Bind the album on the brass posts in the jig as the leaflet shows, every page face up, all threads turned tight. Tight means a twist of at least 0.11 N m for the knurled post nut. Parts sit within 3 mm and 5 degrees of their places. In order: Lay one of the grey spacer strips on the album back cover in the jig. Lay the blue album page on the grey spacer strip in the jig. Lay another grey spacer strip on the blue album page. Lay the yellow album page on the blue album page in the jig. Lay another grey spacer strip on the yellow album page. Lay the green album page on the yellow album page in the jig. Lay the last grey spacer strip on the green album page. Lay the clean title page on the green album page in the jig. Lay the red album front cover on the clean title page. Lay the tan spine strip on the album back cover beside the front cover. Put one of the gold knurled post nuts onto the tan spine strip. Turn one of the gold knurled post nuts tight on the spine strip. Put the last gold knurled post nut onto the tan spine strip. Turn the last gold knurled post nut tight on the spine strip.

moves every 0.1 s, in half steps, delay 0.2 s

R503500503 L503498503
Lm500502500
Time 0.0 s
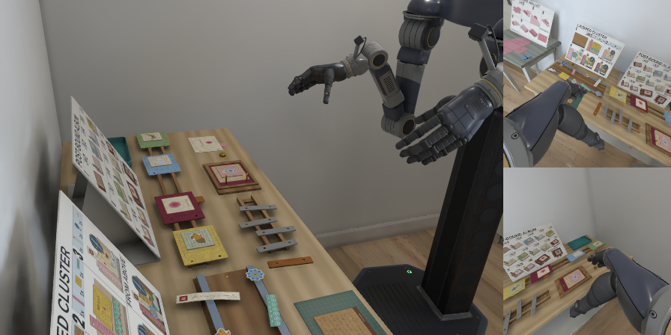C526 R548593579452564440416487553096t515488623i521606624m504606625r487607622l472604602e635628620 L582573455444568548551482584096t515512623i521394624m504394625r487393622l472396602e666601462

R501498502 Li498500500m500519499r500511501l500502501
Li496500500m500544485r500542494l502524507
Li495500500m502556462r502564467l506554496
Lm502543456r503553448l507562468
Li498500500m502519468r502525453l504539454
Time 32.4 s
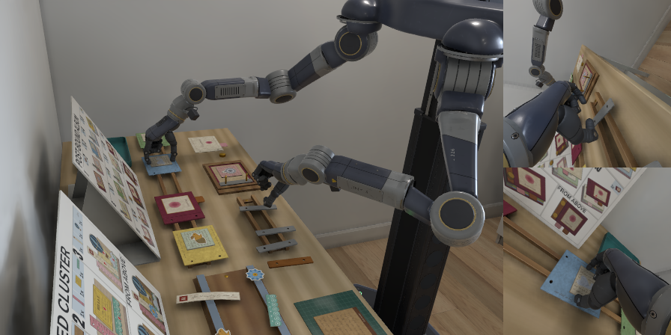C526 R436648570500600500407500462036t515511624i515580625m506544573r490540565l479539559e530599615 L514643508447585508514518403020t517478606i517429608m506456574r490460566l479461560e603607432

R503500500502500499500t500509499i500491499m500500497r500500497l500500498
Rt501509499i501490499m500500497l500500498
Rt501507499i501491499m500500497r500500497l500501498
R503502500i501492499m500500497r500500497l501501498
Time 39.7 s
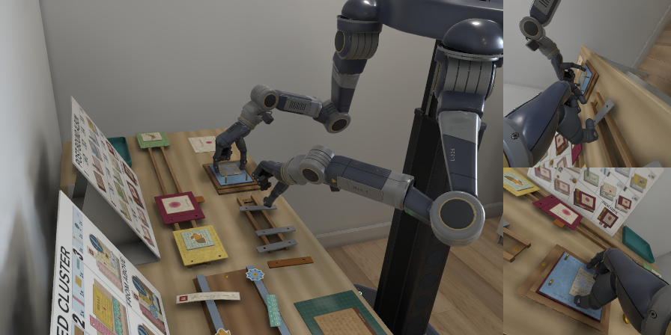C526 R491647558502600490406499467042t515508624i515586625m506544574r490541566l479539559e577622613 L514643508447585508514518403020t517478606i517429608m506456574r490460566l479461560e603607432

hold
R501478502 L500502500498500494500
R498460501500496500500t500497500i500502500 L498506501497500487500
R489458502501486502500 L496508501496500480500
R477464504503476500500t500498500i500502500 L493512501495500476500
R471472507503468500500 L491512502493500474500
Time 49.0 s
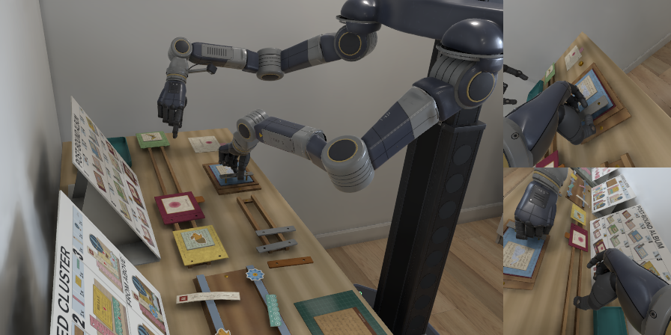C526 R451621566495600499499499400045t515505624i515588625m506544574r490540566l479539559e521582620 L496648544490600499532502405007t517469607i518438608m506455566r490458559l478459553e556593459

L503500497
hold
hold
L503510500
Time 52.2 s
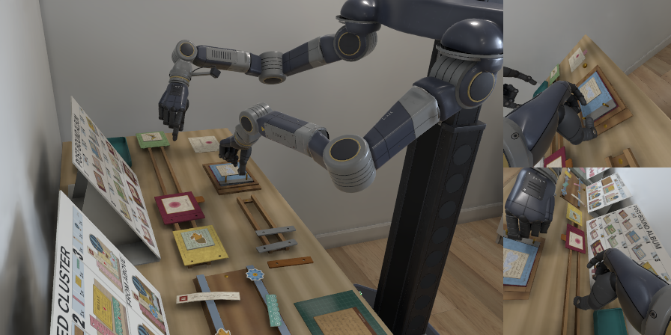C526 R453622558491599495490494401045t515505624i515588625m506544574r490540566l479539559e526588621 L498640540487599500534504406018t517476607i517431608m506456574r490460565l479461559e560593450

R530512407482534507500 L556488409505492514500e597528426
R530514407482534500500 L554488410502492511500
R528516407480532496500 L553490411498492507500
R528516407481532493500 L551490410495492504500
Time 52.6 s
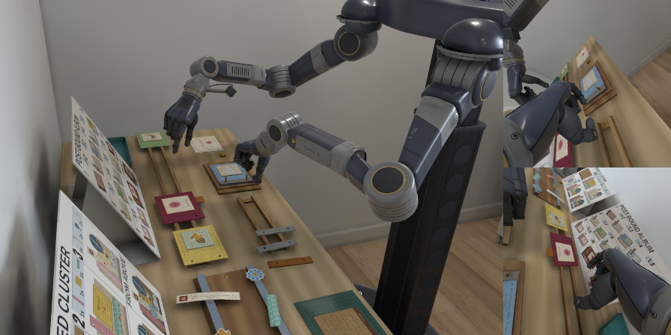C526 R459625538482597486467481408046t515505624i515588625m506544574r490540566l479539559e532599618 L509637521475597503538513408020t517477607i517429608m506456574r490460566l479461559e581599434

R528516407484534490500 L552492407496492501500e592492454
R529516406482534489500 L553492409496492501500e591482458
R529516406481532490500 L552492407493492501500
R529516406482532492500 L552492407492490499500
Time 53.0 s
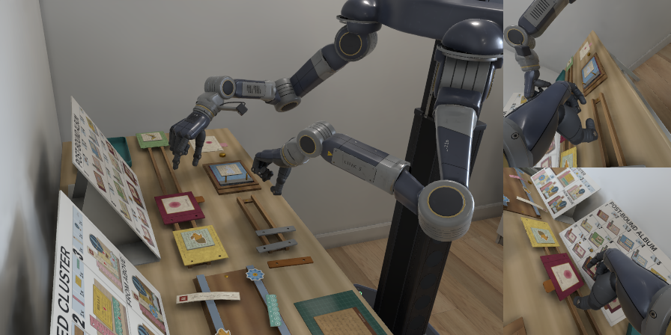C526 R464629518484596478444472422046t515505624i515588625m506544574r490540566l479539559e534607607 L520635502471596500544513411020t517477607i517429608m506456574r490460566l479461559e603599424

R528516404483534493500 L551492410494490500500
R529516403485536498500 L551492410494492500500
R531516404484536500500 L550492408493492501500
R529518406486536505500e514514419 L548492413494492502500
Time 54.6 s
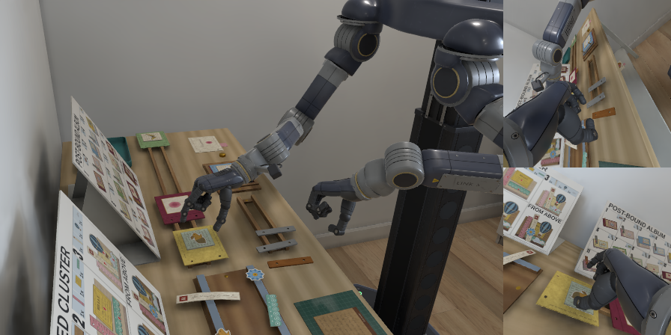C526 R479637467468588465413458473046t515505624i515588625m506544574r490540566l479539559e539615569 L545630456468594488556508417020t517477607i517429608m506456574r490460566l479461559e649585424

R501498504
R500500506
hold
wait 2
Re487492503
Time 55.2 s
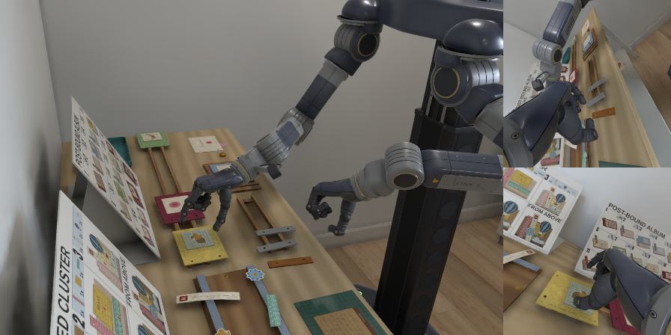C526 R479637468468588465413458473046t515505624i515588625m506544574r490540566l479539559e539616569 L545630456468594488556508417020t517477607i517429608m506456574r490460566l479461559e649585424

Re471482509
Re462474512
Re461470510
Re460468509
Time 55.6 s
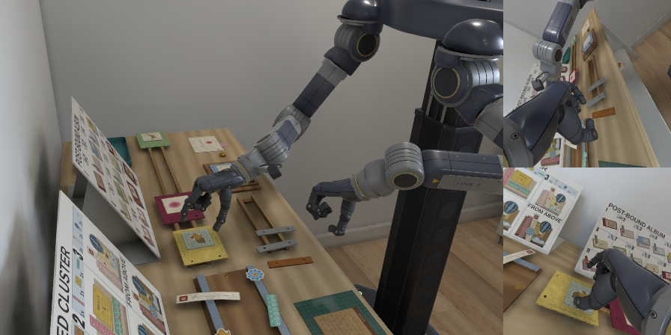C526 R479637468468588465413458473046t515505624i515588625m506544574r490540566l479539559e537614570 L545630456468594488556508417020t517477607i517429608m506456574r490460566l479461559e649585424

Re458466507
Re459462504
Re467466502
hold
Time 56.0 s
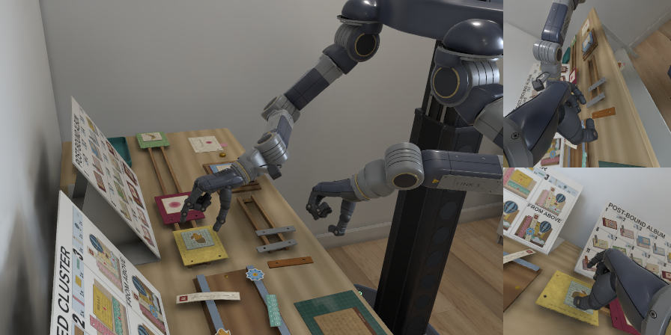C526 R479637468468588465413458473046t515505624i515588625m506544574r490540566l479539559e526605572 L545630456468594488556508417020t517477607i517429608m506456574r490460566l479461559e649585424

hold
hold
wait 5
L501498504
hold
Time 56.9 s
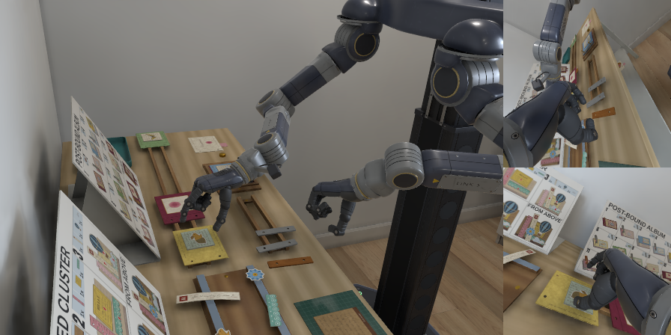C526 R479637468469588465413458473046t515505624i515588625m506544574r490540566l479539559e524603573 L545630456468594488556508417020t517477607i517429608m506456574r490460566l479461559e649585424

hold
L500498503
hold
R500498503502500499500
R500500503505500496500
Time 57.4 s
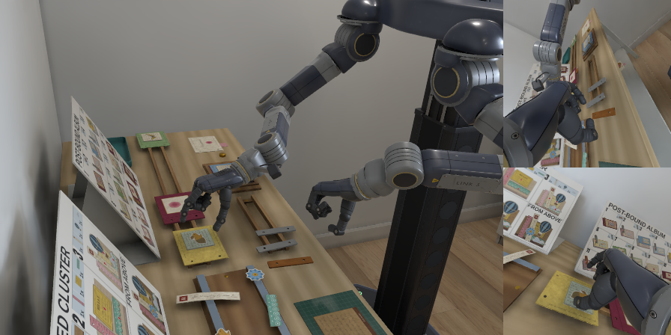C526 R479637468469588465413458473046t515505624i515588625m506544574r490540566l479539559e524603573 L545630456468594488556508417020t517477607i517429608m506456574r490460566l479461559e649585424

R500504500509500492500
R499508498515500484500
R497510497520500480500
R496510495523500480500
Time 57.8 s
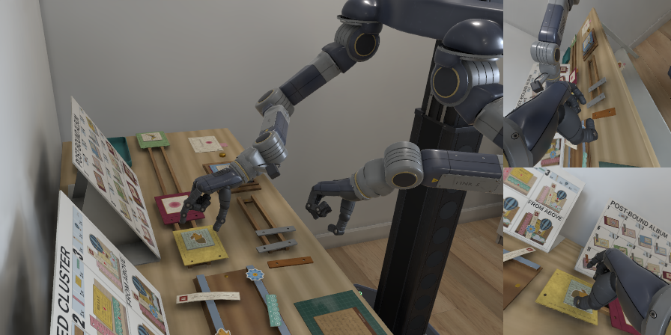C526 R479638468471590468412462471046t515505624i515588625m506544574r490540566l479539559e523602571 L545630456468594488556508417020t517477607i517429608m506456574r490460566l479461559e649585424

R497512497523500480500
R497512497523500480500
R497512497521500479500
R499512498518500481500
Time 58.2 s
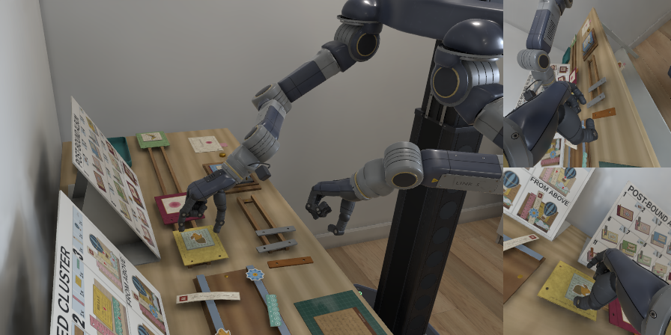C526 R478642467487598486407483466046t515505624i515588625m506544574r490540566l479539559e520594561 L545630456468594488556508417020t517477607i517429608m506456574r490460566l479461559e649585424

R499512498515500487500
R500518500509500492500
R500520503e501496489
R501514504
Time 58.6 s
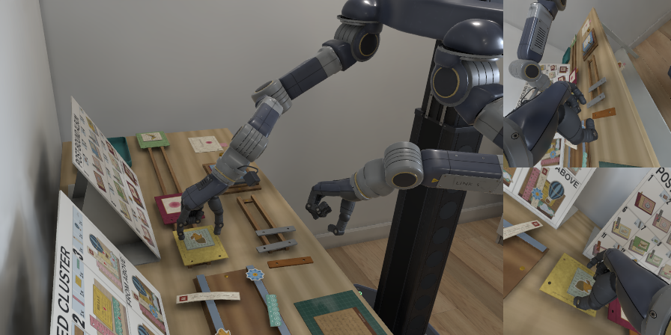C526 R478645467499600498406498465046t515505624i515588625m506544574r490540566l479539559e520591555 L545630456468594488556508417020t517477607i517429608m506456574r490460566l479461559e649585424

R498504504500502500500
hold
hold
hold
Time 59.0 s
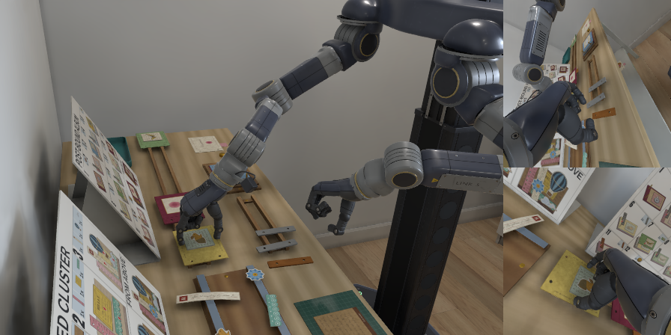C526 R478648467500600500406500466046t515505624i515588625m506544574r490540566l479539559e520590554 L545630456468594488556508417020t517477607i517429608m506456574r490460566l479461559e649585424

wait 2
R501502502
R501506502
R503508503501498502500
R503510503
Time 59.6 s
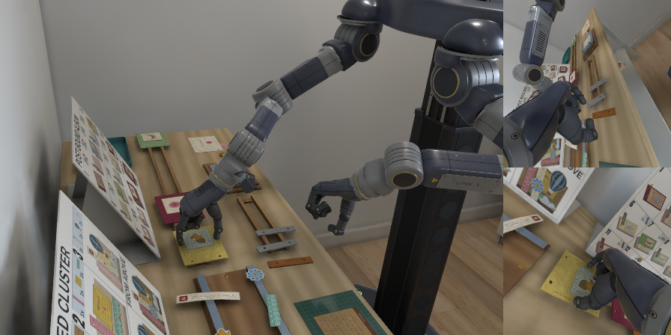C526 R478648467500600500406500466046t515505624i515588625m506544574r490540566l479539559e520590554 L545630456468594488556508417020t517477607i517429608m506456574r490460566l479461559e649585424

R501498502500500500500
hold
hold
hold
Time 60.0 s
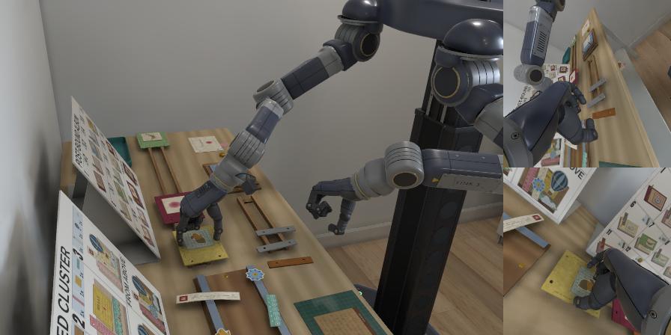C526 R478648467500600500406500465046t515505624i515588625m506544574r490540566l479539559e521591553 L545630456468594488556508417020t517477607i517429608m506456574r490460566l479461559e648585424

hold
hold
R503500503t500502500i500496500
Rt500505500i500494500
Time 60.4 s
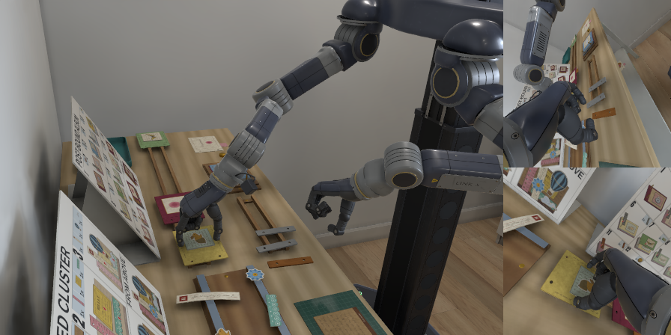C526 R478648467500600500406500465046t515505624i515588625m506544574r490540566l479539559e521591554 L545630456468594488556508417020t517477607i517429608m506456574r490460566l479461559e649585424

hold
Ri500494500
Rt500504500i500494500
Rt500504500i500499500
hold
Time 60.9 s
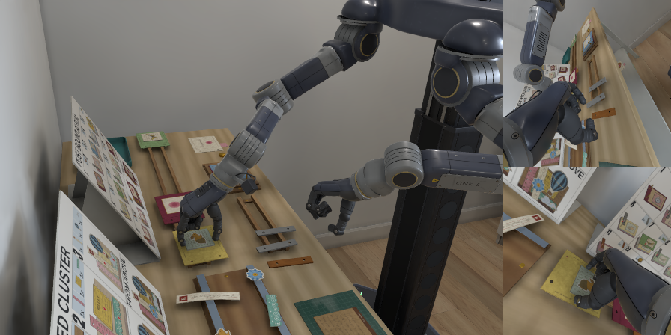C526 R478648467500600500406500465040t515509624i515583625m506544574r490540566l479539559e521591554 L545630456468594488556508417020t517477607i517429608m506456574r490460566l479461559e649585424

Rt500502500i500496500
Rt501506500i501491500m500500497r500501498l500501498
Rr500500497l501500497
Rt501507500m500500497
R503502503t500508499i500491499m500500497r500500497l501501498
Rt500509499i500491499m500500497r500500497l501501498
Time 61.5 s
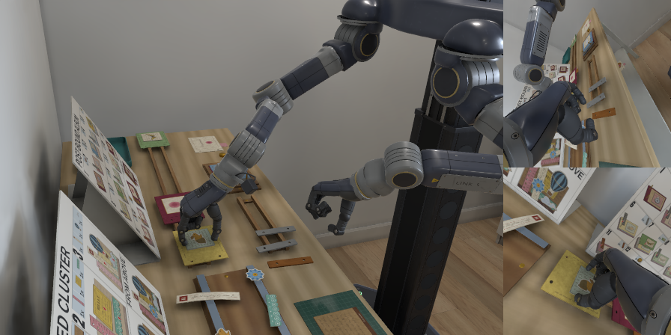C526 R478648467499600500406499465035t515512624i515579625m506544571r490540564l479539557e521591554 L545630456468594488556508417020t517477607i517429608m506456574r490460566l479461559e649585424

Rm500500497l500501498
Rm500500497r500500497l500500498
R501498502m500500497l500500498
R500494503m500500497r500501497l500501498
R501490504
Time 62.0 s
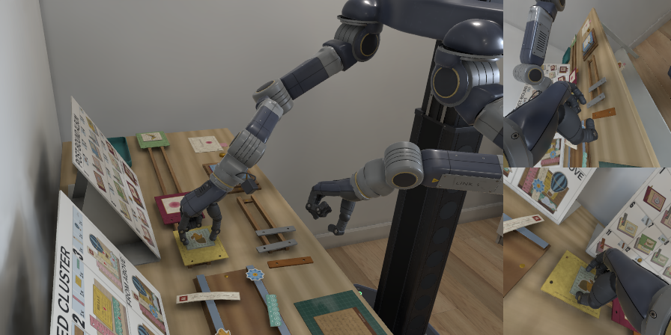C526 R478648467499600500406499465031t515515624i515578625m506544567r490540560l479540554e521590554 L545630456468594488556508417020t517477607i517429608m506456574r490460566l479461559e648585424

R503484503m500501497r500501498l500501498
R503480503
R500470503
R500460506r500501499
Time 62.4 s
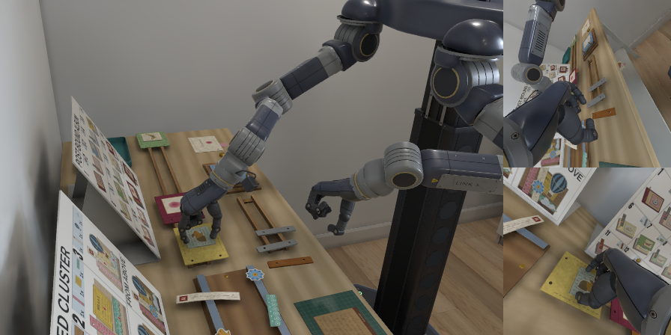C526 R478647467500600500406500465031t515515624i515577625m506544564r490541557l478541552e520590554 L545630456468594488556508417020t517477607i517429608m506456574r490460566l479461559e649585424

R504462529
R509472556
R511486583499500498500e489522581
R513494600e496530596
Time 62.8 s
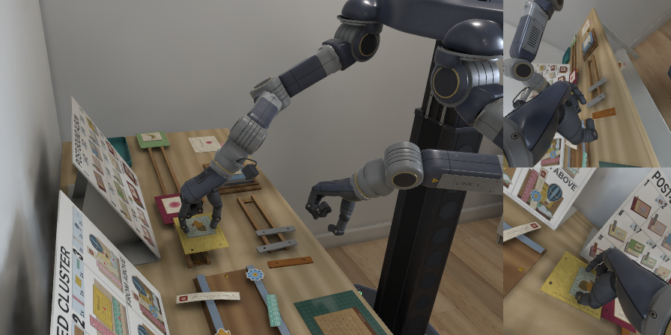C526 R478639471499600500406499465031t515515624i515577625m506545563r490542556l478541551e518591561 L545630456468594488556508417020t517477607i517429608m506456574r490460566l479461559e649585424

R514500607499500498500e506534601
R514500607499500498500e516534600
R514500607e526532597
R517500607500500497500e535528595
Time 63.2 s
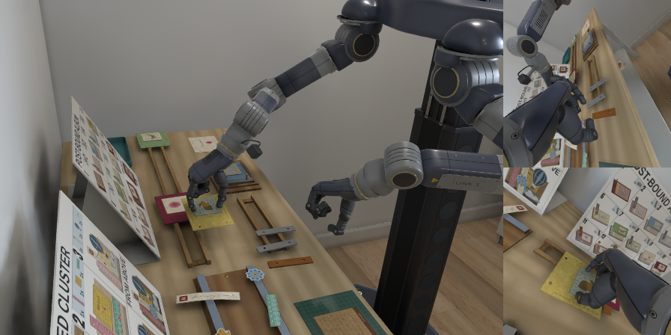C526 R480638489500600498406499466031t515515624i515577625m506545563r490542556l478541551e518596577 L545630456468594488556508417020t517477607i517429608m506456574r490460566l479461559e649585424

R515502609e543526592
R514502607499500498500e550524591
R514500607497500497500e558520588
R514500607e565516584
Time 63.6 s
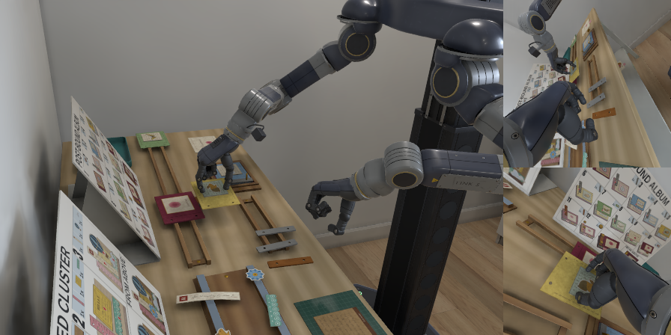C526 R483637515501600497406500466031t515515624i515577625m506545563r490542556l478541551e528604603 L545630456468594488556508417020t517477607i517429608m506456574r490460566l479461559e649585424

R514500607499502498500e571510579
R515500606e576504575
R514500604e576498569
R515502599500500497500e575494562
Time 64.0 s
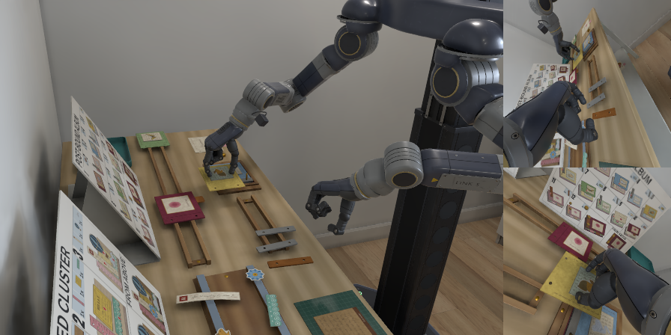C526 R486637538501600495406500467031t515515624i515577625m506545563r490542556l478541551e544606621 L545630456468594488556508417020t517477607i517429608m506456574r490460566l479461559e648585424

R511502586e563490551
R509502569499500498500
R508504552
R507504542
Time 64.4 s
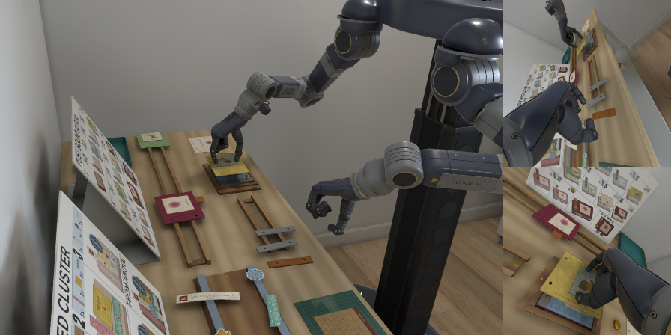C526 R488638556502600495406500467031t515515624i515577625m506545563r490542556l478541551e556605630 L545630457468594488556508417020t517477607i517429608m506456574r490460566l479461559e648585424

R504502526
hold
hold
hold
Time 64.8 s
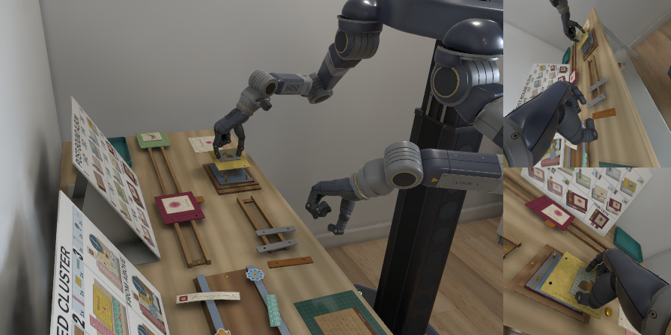C526 R489639565502600494406500467031t515515624i515577625m506545563r490542556l478541551e564604635 L545630457468594488556508417020t517477607i517429608m506456574r490460566l479461559e648585424

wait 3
R503498500
hold
hold
R505500488
R509498476497500500500
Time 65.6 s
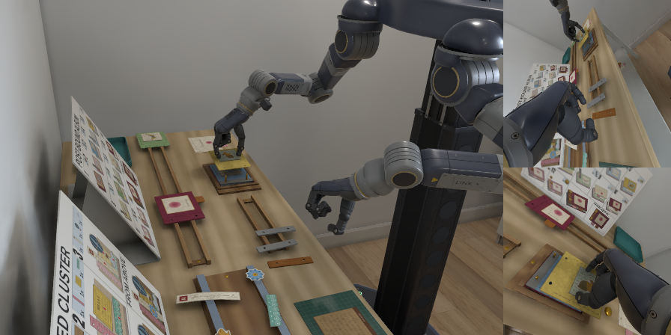C526 R489639565502600494406501467031t515515624i515577625m506545563r490542556l478541551e564604635 L545630457468594488556508417020t517477607i517429608m506456574r490460566l479461559e648585424

R512498471
R510500472498500501500
R507506481
R505510493
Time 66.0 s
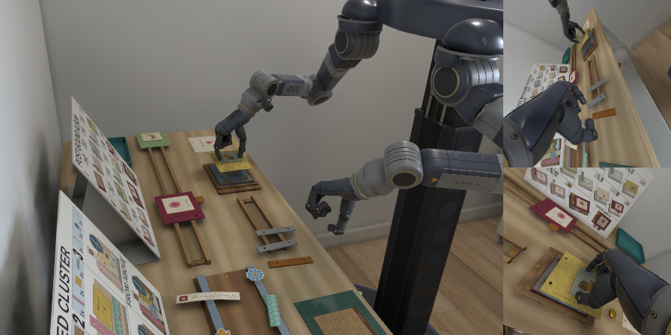C526 R491638560503600493406500467031t515515624i515577625m506545563r490542556l478541551e562606632 L545630456468594488556508417020t517477607i517429608m506456574r490460566l479461559e648585424

hold
R501502502
hold
hold
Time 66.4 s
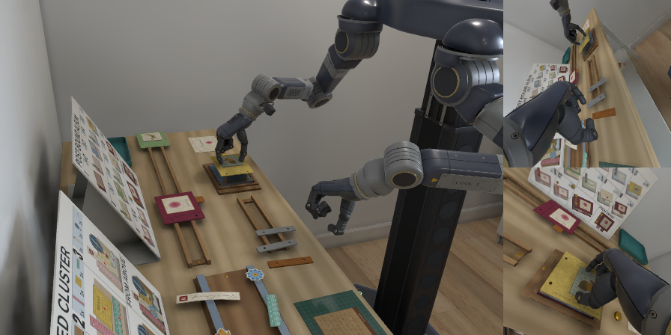C526 R492640558502600493406500467031t515515624i515577625m506545563r490542556l478541551e562607631 L545630457468594488556508417020t517477607i517429608m506456574r490460566l479461559e648585424

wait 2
R501500502498498501500
R501502502
R500504503
R501504502
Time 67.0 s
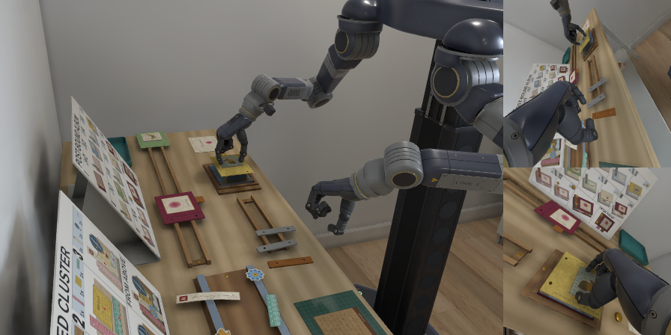C526 R491640558502600492406499466031t515515624i515577625m506545563r490542556l478541551e563607632 L545630456468594488556508417020t517477607i517429608m506456574r490460566l479461559e648585424

R501504502
R500504500
R500504500
R503504500
